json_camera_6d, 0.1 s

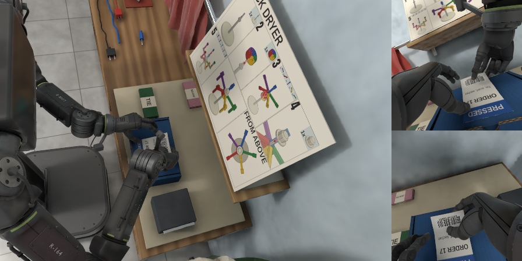R -102 57 991, -30 -36 88, 77 45 45, 26, tips 13 20 104, 20 58 105, 5 59 105, -8 34 55, -18 32 50. L -161 16 994, 52 46 72, -81 53 25, 54, tips 12 -6 104, 20 -73 105, 5 -73 105, -8 -34 55, -18 -33 50. Base. Camera 1056, 18 -40 -90
{"right": {"position": [-0.102, 0.057, 0.991], "rotation": [0.561, -0.815, -0.145, 0.772, 0.451, 0.448], "gripper": 0.026, "thumb": [0.013, 0.020, 0.104], "index": [0.020, 0.058, 0.105], "middle": [0.005, 0.059, 0.105], "ring": [-0.008, 0.034, 0.055], "little": [-0.018, 0.032, 0.050]}, "left": {"position": [-0.161, 0.016, 0.994], "rotation": [0.266, 0.712, -0.650, -0.809, 0.531, 0.251], "gripper": 0.054, "thumb": [0.012, -0.006, 0.104], "index": [0.020, -0.073, 0.105], "middle": [0.005, -0.073, 0.105], "ring": [-0.008, -0.034, 0.055], "little": [-0.018, -0.033, 0.050]}, "base": [0.000, 0.000, 0.000]}

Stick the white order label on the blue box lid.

{"right": {"position": [-0.102, 0.059, 0.994], "rotation": [0.562, -0.815, -0.145, 0.772, 0.453, 0.446], "gripper": 0.025, "thumb": [0.013, 0.021, 0.104], "index": [0.020, 0.059, 0.105], "middle": [0.005, 0.059, 0.105], "ring": [-0.008, 0.034, 0.055], "little": [-0.018, 0.033, 0.050]}, "left": {"position": [-0.155, 0.025, 1.006], "rotation": [0.263, 0.712, -0.651, -0.811, 0.529, 0.251], "gripper": 0.055, "thumb": [0.012, -0.005, 0.105], "index": [0.020, -0.072, 0.105], "middle": [0.005, -0.073, 0.105], "ring": [-0.008, -0.034, 0.055], "little": [-0.018, -0.033, 0.050]}, "base": [0.000, 0.000, 0.000]}
